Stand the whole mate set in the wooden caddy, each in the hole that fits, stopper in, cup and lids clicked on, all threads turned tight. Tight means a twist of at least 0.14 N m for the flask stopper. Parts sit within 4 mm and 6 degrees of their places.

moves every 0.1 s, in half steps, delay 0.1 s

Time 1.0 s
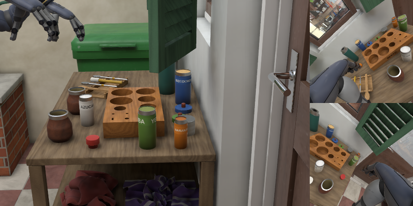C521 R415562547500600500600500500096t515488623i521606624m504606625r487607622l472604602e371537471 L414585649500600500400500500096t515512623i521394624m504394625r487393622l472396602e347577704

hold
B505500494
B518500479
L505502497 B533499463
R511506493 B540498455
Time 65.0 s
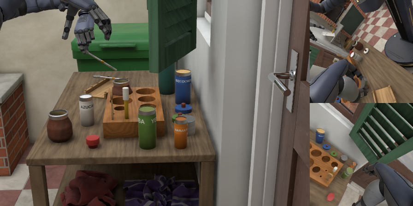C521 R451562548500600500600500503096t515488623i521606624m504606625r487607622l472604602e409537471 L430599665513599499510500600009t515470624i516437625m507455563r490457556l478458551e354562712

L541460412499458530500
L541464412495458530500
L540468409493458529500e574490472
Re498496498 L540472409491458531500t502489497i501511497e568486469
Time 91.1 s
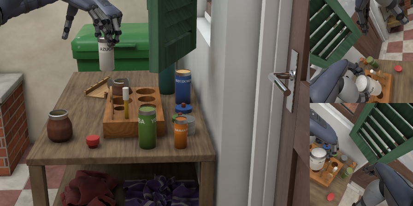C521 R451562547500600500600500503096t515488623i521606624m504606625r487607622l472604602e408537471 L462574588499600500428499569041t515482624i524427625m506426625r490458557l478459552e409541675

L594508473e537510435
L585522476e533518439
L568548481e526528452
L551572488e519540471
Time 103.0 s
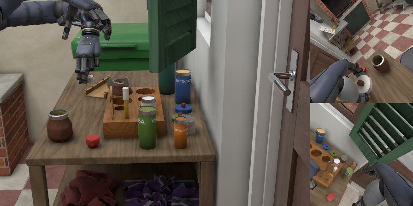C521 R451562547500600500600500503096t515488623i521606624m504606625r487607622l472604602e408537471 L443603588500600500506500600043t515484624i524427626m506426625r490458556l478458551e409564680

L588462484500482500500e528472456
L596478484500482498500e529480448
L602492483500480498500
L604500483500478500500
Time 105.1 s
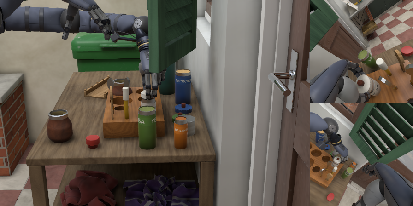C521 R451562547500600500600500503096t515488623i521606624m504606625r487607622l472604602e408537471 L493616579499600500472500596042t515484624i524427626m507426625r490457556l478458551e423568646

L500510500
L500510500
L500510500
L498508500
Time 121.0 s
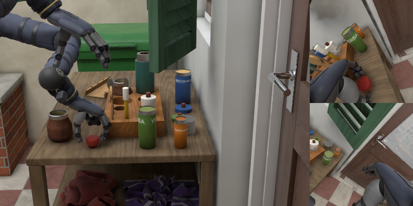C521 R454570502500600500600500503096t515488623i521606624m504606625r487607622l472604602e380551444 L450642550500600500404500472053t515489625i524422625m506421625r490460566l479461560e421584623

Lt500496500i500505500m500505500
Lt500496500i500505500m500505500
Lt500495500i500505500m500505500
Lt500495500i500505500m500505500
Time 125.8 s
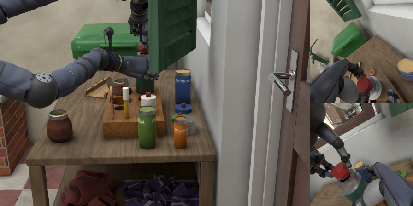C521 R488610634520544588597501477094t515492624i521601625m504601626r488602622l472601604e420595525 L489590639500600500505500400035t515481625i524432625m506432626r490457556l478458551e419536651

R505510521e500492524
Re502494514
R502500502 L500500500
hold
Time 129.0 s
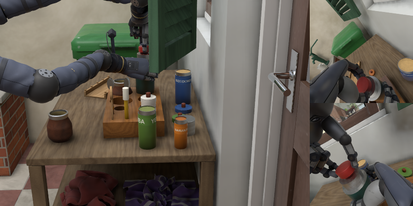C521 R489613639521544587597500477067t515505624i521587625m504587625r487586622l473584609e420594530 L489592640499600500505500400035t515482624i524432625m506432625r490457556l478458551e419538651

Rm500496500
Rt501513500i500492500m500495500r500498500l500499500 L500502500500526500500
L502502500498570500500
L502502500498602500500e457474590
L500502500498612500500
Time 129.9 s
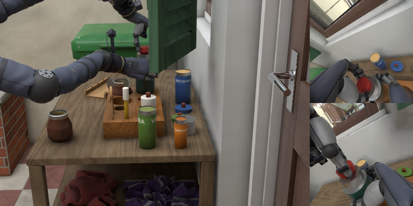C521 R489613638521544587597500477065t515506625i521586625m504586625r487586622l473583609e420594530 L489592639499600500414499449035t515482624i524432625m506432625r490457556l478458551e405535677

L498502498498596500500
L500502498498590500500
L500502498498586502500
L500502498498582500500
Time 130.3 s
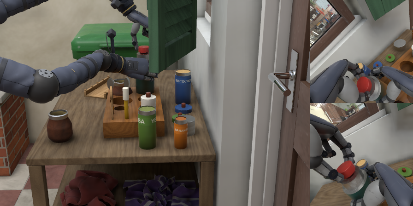C521 R489613639521544587597500477065t515506625i521586625m504586625r487586622l473583609e420594530 L489592639499600501402499520035t515482624i524432625m506432625r490457556l478458551e399542688

L500502498498582500500e519558495
L498502498500584500500e534574479
L498502500500592500500e550566456
Rt500514500 L498502502498598502500
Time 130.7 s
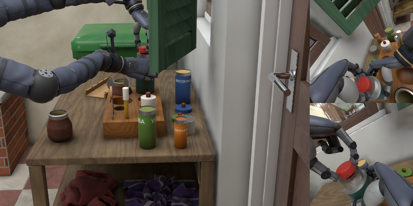C521 R489612639521544587597500477065t515506625i521586625m504586625r487586622l473583609e420594530 L489593638499600501433499574035t515482624i524432625m506432625r490457556l478458551e403554687

L498502498498574502500
L498502498500532500500
hold
hold
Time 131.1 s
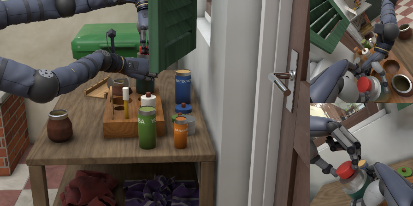C521 R489612638521544587597500477065t515506625i521586625m504586625r487586622l473583609e420594530 L489593638499600499478500598035t515482624i524432625m506432625r490457556l478458551e411559676

L502500500t500486498i499507499m500506498
Rt500522498i499489499m500494499r501497500 Lt500494499i500503499m500503499
Rt501530496i499485499m500491499r501496500 Lt500501500i500499500m500499500
Ri499484499 Lt500502500i500498500m500498500
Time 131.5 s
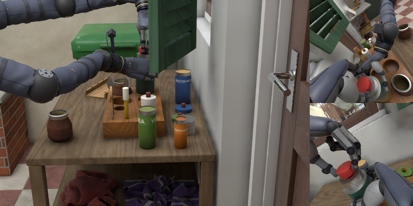C521 R489613638521544587597500477065t515506625i521586625m504586625r488586622l473583609e420594530 L489593638499600500478500597036t515482624i524432625m506432625r490457556l478458551e412559676

Rt501530496i500484499l500499500 Lt500503500i500497500m500497500
L500500500500494500500t500503500i500496500m500496500
L502500500502458500500t500506500i500490500m500490500r500501502l500501501
L502500502502418500500t500502500r500500504l501502505
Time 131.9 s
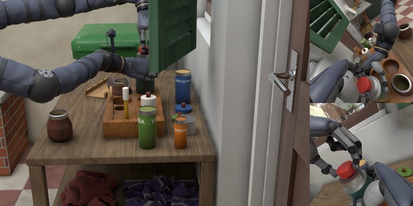C521 R489613639521544587597500477064t515507625i521586625m504586625r488586622l473582609e420594530 L489593638499600500476500597042t515486624i524429625m506428625r490457556l478458551e411559676

L500500502500406500500r500501505l500502503
L500500502498408498500t500498500r500501503l501502505
L500500500500410498500r500503504l500500503e473474528
L500500498500412500500m501500500l500500503
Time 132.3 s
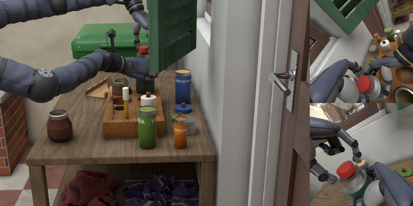C521 R489613639521544587597500477064t515507625i521586625m504586625r488586622l473582609e420594530 L489593639499600501422499563053t515488624i524420625m506420625r490458561l478460555e402558688

L500498500500412500500r500501503l500500502
L500500502500406500500r500500502
L502500500500400500500l501500501
L500500500502396500500r500500501l501500501
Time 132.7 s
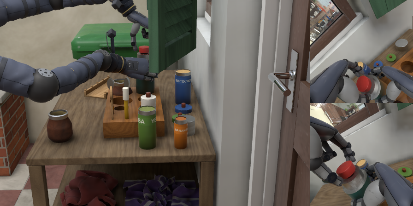C521 R489613639521544587597500477064t515507625i521586625m504586625r488586622l473582609e420593530 L489593639499600500400499499052t515487624i524420625m507420625r490460565l478461558e401552688

L500498502502392500500
L500498502502388500500e552484421
L498502502502386502500
L496502499502388502500e551486399
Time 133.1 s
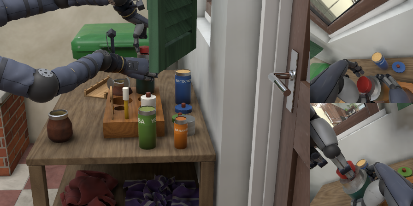C521 R489613639521544587597500477064t515507625i521586625m504586625r488586622l473582609e420594530 L489593640500600499432499427052t515487624i524420625m507420625r490460566l479461559e411549675

L496504497502388502500e541464389
L496496497502416502500e527466409
L498494498502462500500
hold
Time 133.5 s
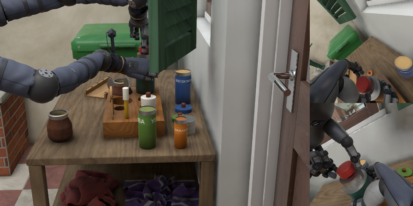C521 R489612638521544587597500477064t515507625i521586625m504586625r488586622l473582609e420594530 L489593639500600500502500400052t515487624i524420625m507420625r490460566l479461559e420544655

hold
L498500500
hold
Lt500495500i500505500m500505500
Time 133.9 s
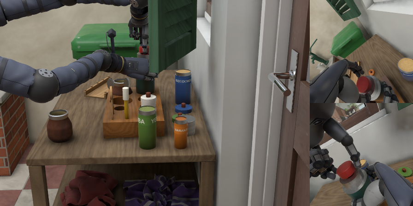C521 R489613639521544587597500477064t515507625i521586625m504586625r488586622l473582609e420594530 L489593640500600500505500400052t515487624i524420625m507420625r490460566l479461559e420544653

L500496500
L500494500t500495500i500505500m500505500e499488496
L498498498t500496500i500505500m500505500e497482495
Lt500501500i500505500m500505500
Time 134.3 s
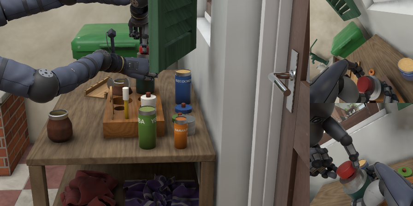C521 R489613639521544587597500477064t515507625i521586625m504586625r488586622l473582609e420594530 L488593640499600500505500400043t515483624i524425625m507425625r490460566l479461559e420543653

Li500505500m500505500
Li500502500m500505500
L500500500i500499500m500505500
Lt500499500i500501500m499500500
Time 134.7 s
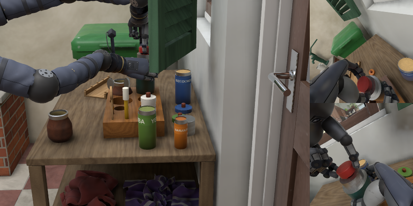C521 R489613639521544587597500477064t515507625i521586625m504586625r488586622l473582609e420594530 L488592639500600500505500400039t515484624i524429626m507431625r490460566l479461559e420542653

Lt500493499i500504499m500502499
Lt500489498i499506499m500504498r500500497l500500497
Lt500491499i499504499m500504499
L500500500500510500500i499505499r500500497
L502500500500552500500t501492499m500504499r500500497l501500498
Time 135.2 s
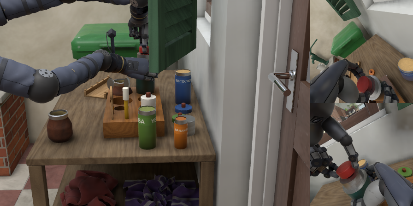C521 R489613639521544587597500477064t515507625i521586625m504586625r488586622l473582609e420594530 L488593639499600500504500400036t515482624i524430625m506431625r490460563l479460557e420542653

L502500500498592500500t500491499r500500497l501499498e464478583
L500502500498608502500l500499498
L500502498498612500500t500490499m500505499r500500497l500500498
L503500496498612500500t500489498i499506499m499505498l500500498
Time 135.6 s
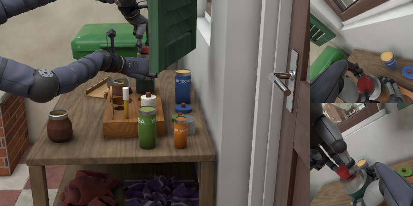C521 R489613639521544587597500477064t515507625i521586625m504586625r488586622l473582609e420594530 L489593639499600500441499420036t516482624i524430625m507431625r491460560l479460554e413539668

L501502496498610500500t500488498i499507499m499506498r500499498l500499498
L501502496498604500500l500499498
L501502496498598500500r499499499e463526549
L501502496498594500500
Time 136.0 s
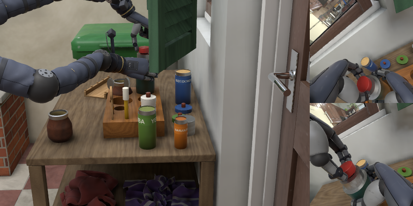C521 R489612638521544587597500477064t515507625i521586625m504586625r488586622l473582609e420594530 L489593639499600501401499488035t515481624i523430626m505431625r491460558l479459552e402543685

L500502498498588502500r499499499l500499499
L500502498498586502500
L498500498498586500500
L498500498498586500500r500498499e523550482
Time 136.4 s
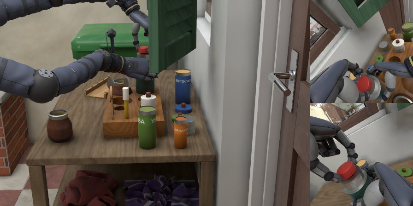C521 R489612638521544587597500477064t515507625i521586625m504586625r488586622l473582609e420594530 L489593638499600501415499553035t515481624i523430626m505431625r490459557l478458551e400550689

L498500498500592500500e546566457
L498500498500600500500
L498502498498580500500
L496500497500540500500
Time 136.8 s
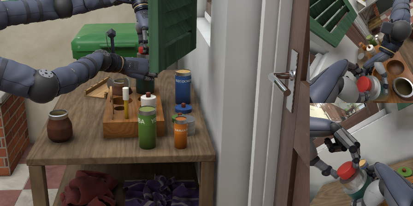C521 R489613639521544587597500477064t515507625i521586625m504586625r488586622l473582609e420594530 L489593638500600500468500595035t515481624i523431626m505432625r490457556l478458551e408560680

hold
Rm501491499r499496500
hold
Lt501494499i500503499m500503499
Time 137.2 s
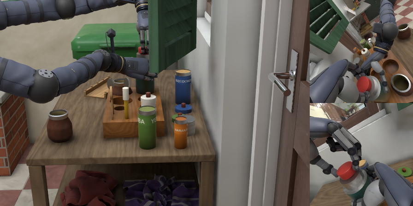C521 R489612639521544587597500477064t515507625i521586625m505586625r488586622l473582609e420594530 L488593638500600500478500598035t514482624i523431626m505432625r490457556l478458551e411560676

L500498500t501500500i500499500m500501500
Lt500501500i500498500m500498500
Lt500502500i500497500m500497500
Lt500503500i500496500m500496500
Lt501507500i500490500m500490500r500501502l500501501
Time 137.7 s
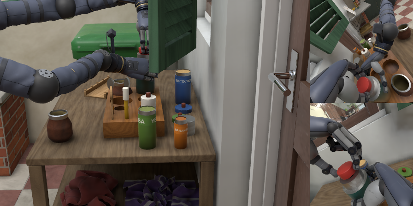C521 R489612639521544587597500477064t515507625i521586625m505586625r487586622l473582609e420594530 L488593638499600500478500598040t514484624i523429626m505430625r490457556l478458551e412560676

L502500500500476500500t501505500r500503503l501503503
L502502500502436500500t501501500m501494500r500502506l500501504
L500502502502410500500t500498500i500499500m501498500r500501504l500501503
L500500502500406498500r500500503l500501506
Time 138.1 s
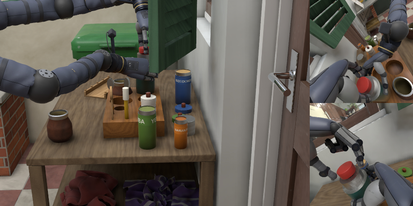C521 R489613639521544587597500477064t515507625i521586625m505586625r487586622l473582609e420594530 L489593638499600501457499590054t515489624i523420626m505420625r490460559l478460553e408561681

L502498500498410498500r500500502
L502498500498412500500r500500502
L500500500500410500500r500500502l501500501
L500500500502408500500r500500502
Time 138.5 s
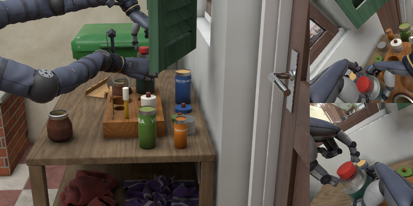C521 R489613639521544587597500477064t515507625i521586625m505586625r487586622l473582609e420594530 L489593639499600500409499542052t515487624i523420626m506420625r490460563l478461559e400558689

L500498500500402500500r500500502
L500500500500394500500r500500502
L500500502502390500500
L500500502502388500500
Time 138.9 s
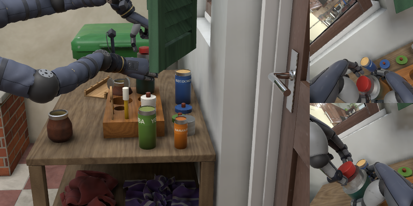C521 R489613639521544587597500477064t515507625i521586625m505586625r487586622l473582609e420594530 L489593639499600499405499469052t515487624i523420626m506420625r490460565l479461559e405555685

L498500500502388502500e555488414
L496502499502388502500e552482405
L496502499504388503500e544462396
L496500499502402502500e535456400
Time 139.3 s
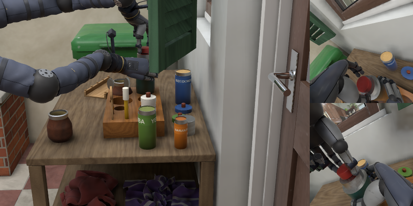C521 R489613639521544587597500477064t515507625i521586625m505586625r487586622l473582609e420594530 L489593640500600499460499408052t515487624i523420626m506420625r490460566l479461559e416552667

L496494497502444502500
L498496500500482502500
hold
L500502500500500500500
